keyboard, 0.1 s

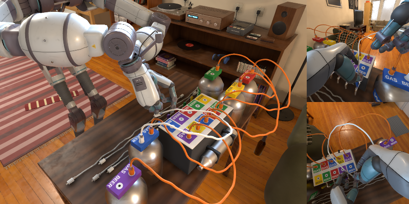R 13 444 571, 30 75 59, 14 58 -80, 8, tips 21 38 153, 23 78 155, 9 54 93. L 38 546 635, 9 84 -53, -99 11 1, 24, tips 21 -27 153, 22 -89 155, 8 -54 93. Base. Camera 781, -1 63 78, 100 1 0

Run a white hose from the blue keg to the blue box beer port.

R> d13 f5 w5 i3 e1 j2
